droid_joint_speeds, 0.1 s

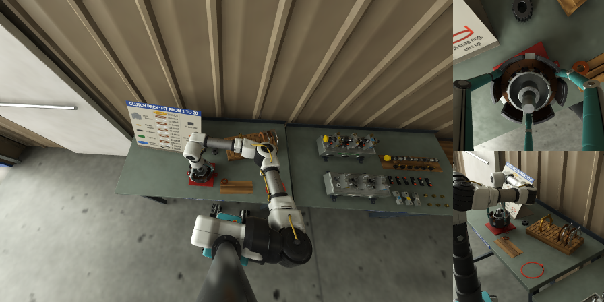R joints 74 -9 -92 81 -106 88 51, 342 247 89, 0 1 -100, -77 -64 0, 134, tips 0 -73 200, 64 37 200, -64 37 200. Torso joints 468. Base. Camera 38 11 1121, 42 8 -91, 20 -98 0

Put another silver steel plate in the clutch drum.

[0.00, 0.00, 0.00, 0.00, 0.00, 0.00, 0.00, 0.18, 0.000, 0.000, 0.000, 0.000, 0.000, 0.000, 0.000, 0.000, 0.000, 0.000, 0.000, 0.000, 0.00]
